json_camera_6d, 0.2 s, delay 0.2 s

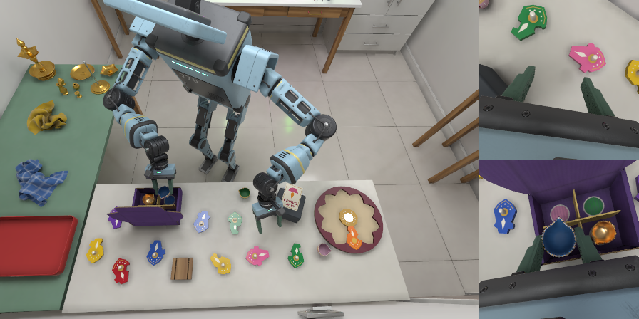R -317 134 1033, -1 89 46, -100 1 -4, 49. L 122 273 996, 14 88 46, -95 25 -20, 74. Base. Camera 1096, 3 -48 -88
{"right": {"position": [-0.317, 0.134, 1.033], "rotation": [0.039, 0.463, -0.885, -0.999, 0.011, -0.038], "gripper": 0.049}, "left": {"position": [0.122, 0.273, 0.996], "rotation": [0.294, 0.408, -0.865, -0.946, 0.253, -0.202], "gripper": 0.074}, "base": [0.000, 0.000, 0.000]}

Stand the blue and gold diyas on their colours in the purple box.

{"right": {"position": [-0.317, 0.134, 1.033], "rotation": [0.039, 0.463, -0.885, -0.999, 0.011, -0.038], "gripper": 0.040}, "left": {"position": [0.235, 0.301, 0.991], "rotation": [0.378, 0.370, -0.849, -0.900, 0.361, -0.243], "gripper": 0.074}, "base": [0.000, 0.000, 0.000]}
